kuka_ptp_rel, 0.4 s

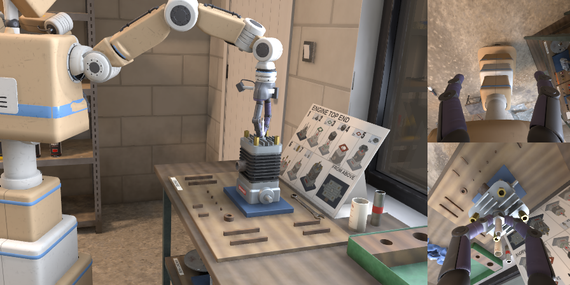R joints 7 129 -75 66 -35 60 86, 45 -770 237, 0 0 -100, 95 -31 0, 14, tips 0 -16 145, 0 15 146. L joints 117 -14 -91 91 -82 25 -73, 282 -30 212, 0 0 -100, 0 -100 0, 126, tips 0 75 146, 0 -74 147. Torso joints 494. Base. Camera -1159 -833 529, 95 16 -27, 18 -98 4

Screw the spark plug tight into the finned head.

R: PTP_REL {A1 1.63, A2 -0.71, A3 2.16, A4 -0.89, A5 -6.33, A6 -1.52, A7 9.66}
R: GRIP(0.1)
